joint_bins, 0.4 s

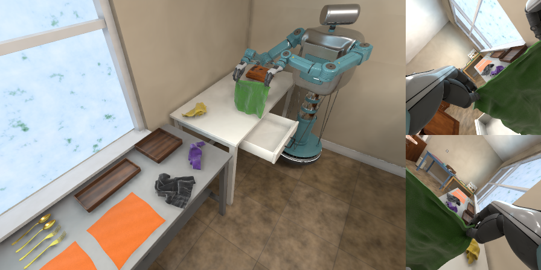R joints 53 25 -22 84 33 -61 6, 683 -237 1054, 38 9 -92, 89 22 39, 0, tips 16 43 123, 22 53 126, 3 49 123. L joints 83 1 -79 83 16 -97 84, 602 -23 1076, 38 9 -92, -90 -22 -39, 0, tips 17 -46 122, 21 -56 125, 4 -53 123. Torso joints 340. Base. Camera 1653 844 1759, -39 -65 -65, -84 55 -4

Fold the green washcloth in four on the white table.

99 139 134 151 127 135 133 0 128 128 128 128 128 128 128 128 128 114 127 116 144 117 118 143 0 128 128 128 128 128 128 128 128 128 129 128 128 128
